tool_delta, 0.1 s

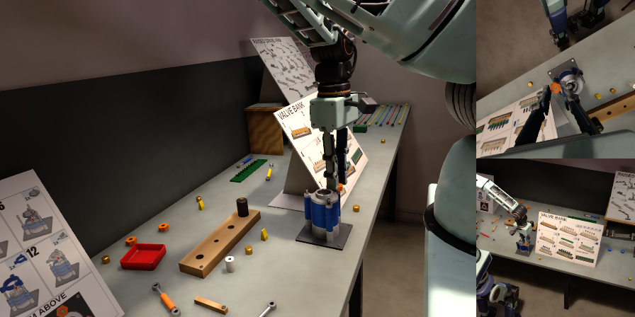R 187 283 645, 1 100 -1, -70 0 -71, 26. Base. Camera 411, -4 31 95, 99 12 0

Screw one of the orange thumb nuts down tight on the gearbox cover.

R500500500501501541484 B500500500
